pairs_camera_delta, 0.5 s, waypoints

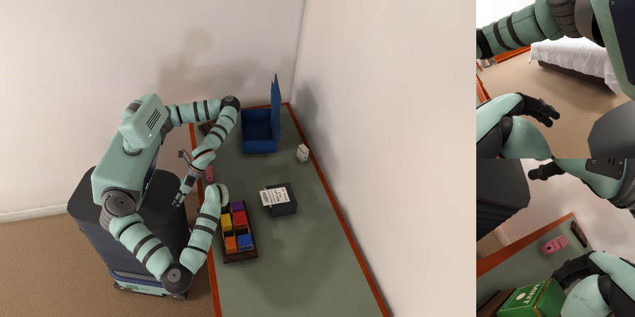R -77 164 1284, 20 59 78, -27 -74 62, 37, tips 11 13 104, 20 62 105, 6 62 105. L -238 146 1263, -49 53 69, 11 -75 65, 70, tips 13 2 104, 20 -80 106, 5 -80 106. Base. Camera 1956, 0 -66 -75

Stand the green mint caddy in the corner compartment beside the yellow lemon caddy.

R: position x=+0 y=+4 z=+4 rotation rx=-0.1 ry=-0.1 rz=+0.1 grip=-15 thumb thumb_x=+5 thumb_y=+26 thumb_z=-6 index index_x=-2 index_y=-11 index_z=-2 middle middle_x=-1 middle_y=-12 middle_z=-3 | L: position x=+0 y=+0 z=+0 grip=+1 thumb thumb_x=+0 thumb_y=+0 thumb_z=+0 index index_x=+0 index_y=+0 index_z=+0 middle middle_x=+0 middle_y=+0 middle_z=+0 | base forward=+0 left=+0 turn_left=+0.0
